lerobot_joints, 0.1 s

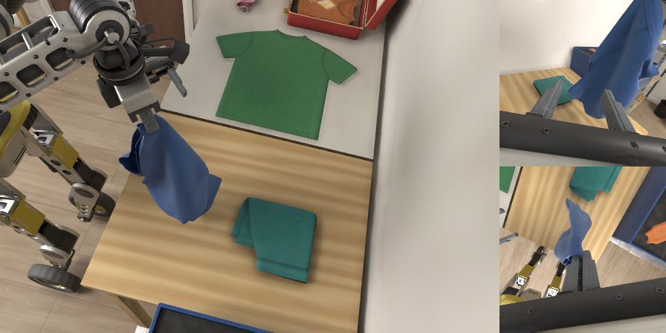R joints 131 12 -107 61 121 -97 6, 512 -75 1269, 17 0 -98, 64 -76 11, 3. L joints 48 71 -65 132 0 -17 72, 461 123 1089, 73 -67 -14, -67 -74 0, 60. Torso joints 453. Base. Camera 729 -440 1836, -5 50 -86, 97 23 8
{"right_j1.pos": 131.0, "right_j2.pos": 12.4, "right_j3.pos": -107.2, "right_j4.pos": 61.1, "right_j5.pos": 121.0, "right_j6.pos": -96.5, "right_j7.pos": 5.6, "right_grip.pos": 3, "left_j1.pos": 48.2, "left_j2.pos": 70.5, "left_j3.pos": -64.8, "left_j4.pos": 131.8, "left_j5.pos": -0.2, "left_j6.pos": -17.3, "left_j7.pos": 72.2, "left_grip.pos": 54, "t1.pos": 453.1, "forward.pos": 0.0, "left.pos": 0.0, "turn_left.pos": 0.0}

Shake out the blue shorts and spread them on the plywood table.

{"right_j1.pos": 131.0, "right_j2.pos": 12.4, "right_j3.pos": -107.2, "right_j4.pos": 61.1, "right_j5.pos": 121.1, "right_j6.pos": -96.5, "right_j7.pos": 5.7, "right_grip.pos": 0, "left_j1.pos": 48.1, "left_j2.pos": 70.5, "left_j3.pos": -64.8, "left_j4.pos": 131.8, "left_j5.pos": -0.2, "left_j6.pos": -17.3, "left_j7.pos": 72.2, "left_grip.pos": 54, "t1.pos": 453.2, "forward.pos": 0.2, "left.pos": 0.0, "turn_left.pos": 0.0}
